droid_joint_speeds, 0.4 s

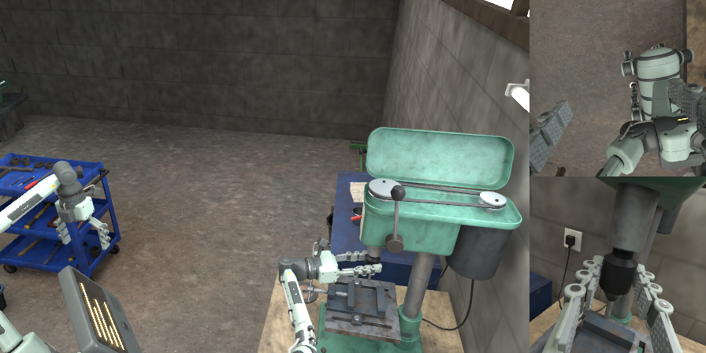R joints 8 132 -1 116 41 -90 -80, 469 -612 1241, 32 -95 1, -95 -32 0, 38. L joints -6 145 49 86 -29 115 -140, 355 215 1259, 0 0 -100, 0 -100 0, 116. Torso joints 291. Camera -408 -487 2010, 85 18 -50, 20 -98 0

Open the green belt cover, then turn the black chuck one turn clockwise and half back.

[1.32, -0.11, -1.06, 0.27, -0.23, 1.48, -0.42, 0.76, 0.00, 0.00, 0.00, 0.00, 0.00, 0.00, 0.00, 0.00, -0.001]
